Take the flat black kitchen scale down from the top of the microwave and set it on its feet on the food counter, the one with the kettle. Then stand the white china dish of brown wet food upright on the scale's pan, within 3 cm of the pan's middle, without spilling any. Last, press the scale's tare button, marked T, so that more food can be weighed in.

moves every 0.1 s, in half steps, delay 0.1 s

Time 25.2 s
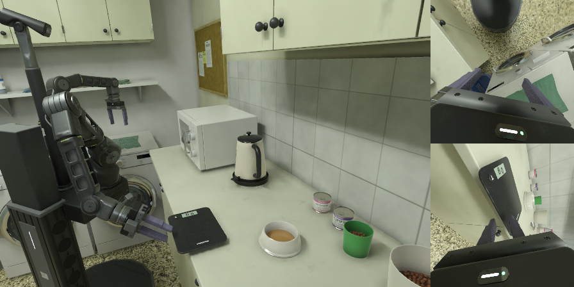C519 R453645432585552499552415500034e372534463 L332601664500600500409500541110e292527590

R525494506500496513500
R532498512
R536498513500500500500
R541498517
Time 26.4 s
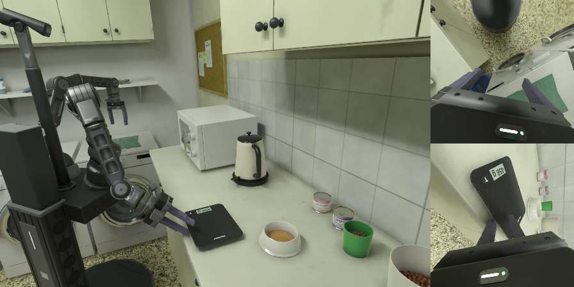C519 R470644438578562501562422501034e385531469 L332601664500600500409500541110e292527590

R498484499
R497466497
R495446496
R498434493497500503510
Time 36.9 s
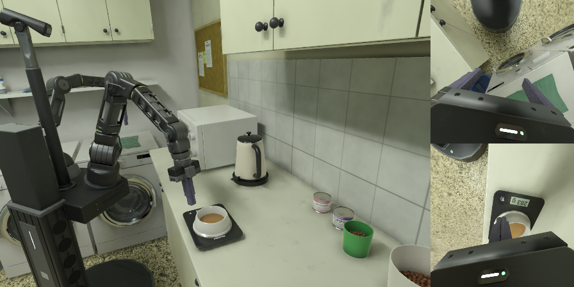C519 R470631456512599488572499569000e403523508 L332601664500600500409500541110e292527590

R480502538524502510500
R485500522517502507500
R492500512
hold
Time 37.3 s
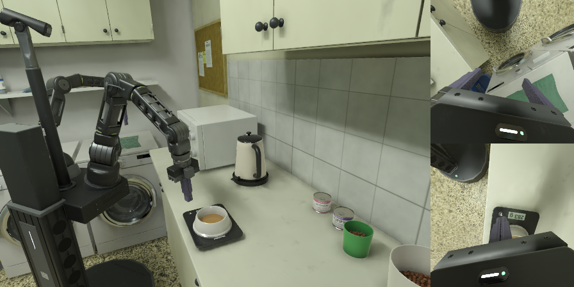C519 R467632463505600505574493567000e404523505 L332601664500600500409500541110e292527590

hold
R496500499
R496512499
R498528499
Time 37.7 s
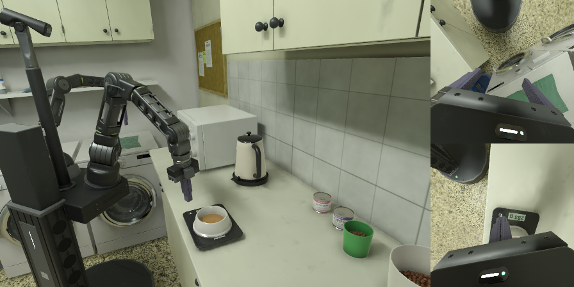C519 R467632464505600505574493567000e404523504 L332601664500600500409500541110e292527590

R498544499
R498552499
R496544499
R496528499
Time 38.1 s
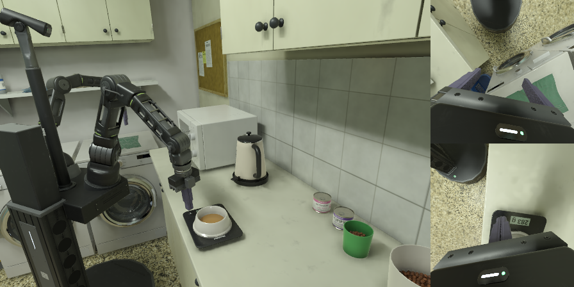C519 R467642464505600505574493567000e404525496 L332601664500600500409500541110e292527590

R498518499
R500514500
R498510499
R498506499
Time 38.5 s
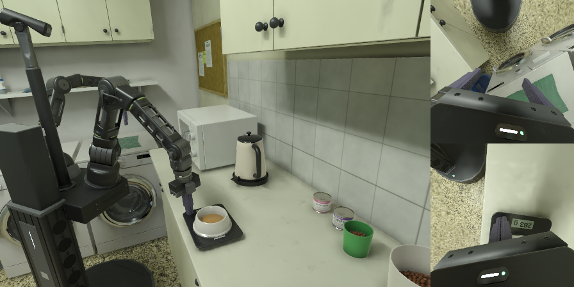C519 R467647464505600505574493567000e404526490 L332601664500600500409500541110e292527590

hold
hold
R498490499
R498474499500500500540
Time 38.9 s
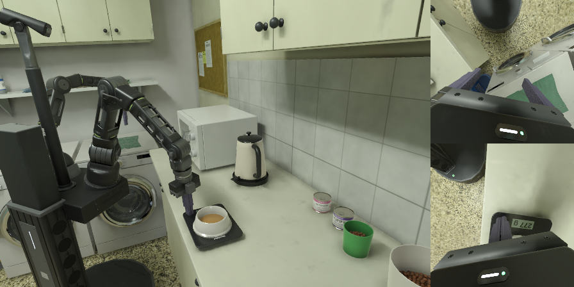C519 R467647464505600505574493567000e404527490 L332601664500600500409500541110e292527590

R496460499503500499540
R496448499503500497540
R494444498506500494540
R494442500510500488540
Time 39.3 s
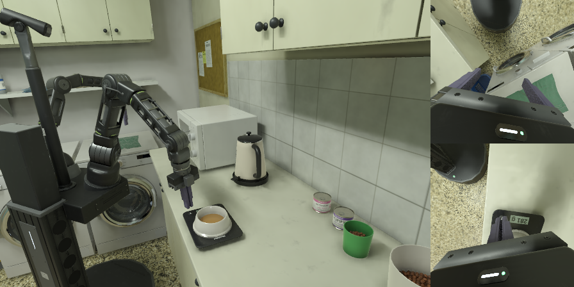C519 R466637464507600506573491567009e404524499 L332601664500600500409500541110e292527590

R492442500512500487540
R492442500512498487540e503500543
R494442498512498487540e505504537
R494444498512500489540e508504530
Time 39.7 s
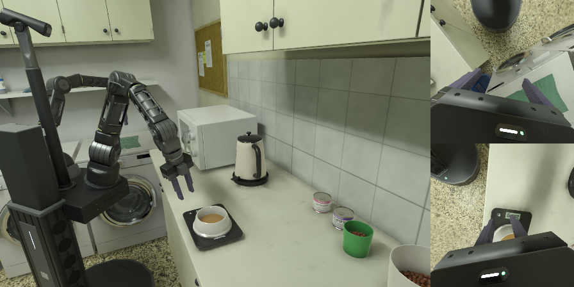C519 R465624464516598515571478567045e404523512 L332601664500600500409500541110e292527590

R494454498509500490540
R494466498507500492540
R494480500506500495540
R496494499502500501534
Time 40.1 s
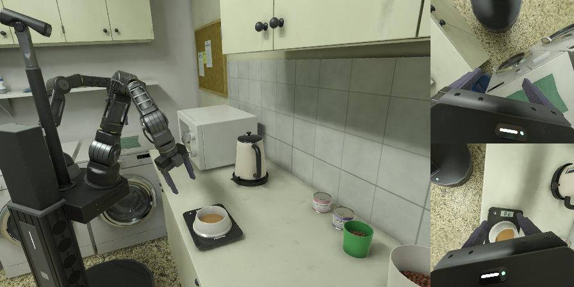C519 R464615464523595521569469565081e405524517 L332601664500600500409500541110e292527590

hold
R498500499500500500500
hold
hold
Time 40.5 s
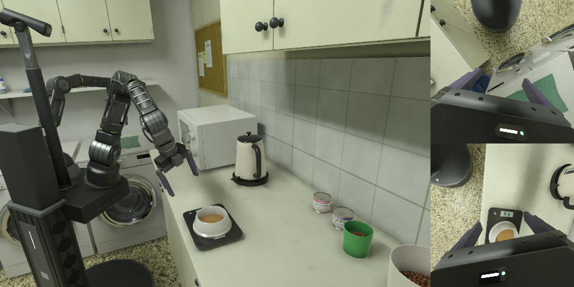C519 R464615464523595521570469565110e405524516 L332601664500600500409500541110e292527590

hold
hold
hold
hold
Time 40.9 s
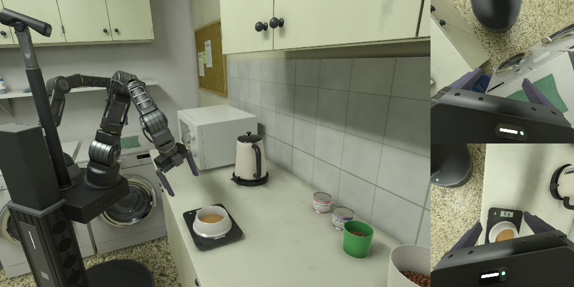C519 R464615464523595521570469565110e405524516 L332601664500600500409500541110e292527590

hold
hold
hold
hold
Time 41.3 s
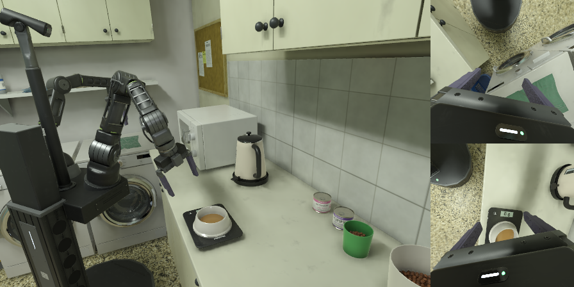C519 R464615464523595521570469565110e405524516 L332601664500600500409500541110e292527590

hold
hold
hold
hold
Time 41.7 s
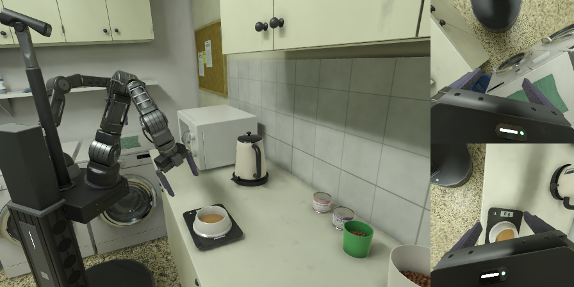C519 R464615464523595521570469565110e405524516 L332601664500600500409500541110e292527590

done
